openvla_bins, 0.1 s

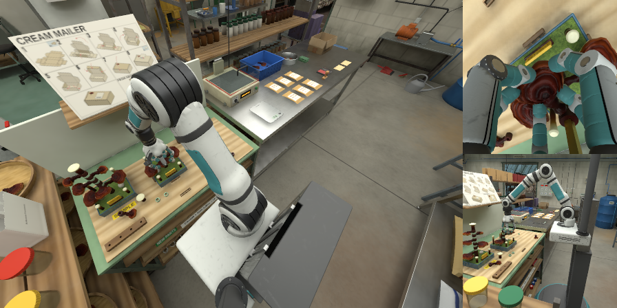R -356 38 806, 5 63 78, -64 -58 50, 36, tips 0 -21 144, 31 -13 147, 17 23 146, -17 22 146, -30 -13 147. Base. Camera 856, 0 -58 -81

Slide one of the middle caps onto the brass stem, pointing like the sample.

128 130 130 128 128 128 35 128 128 128 132 126 130 130 131 129 126 130 129 124 126 130 128 128 128
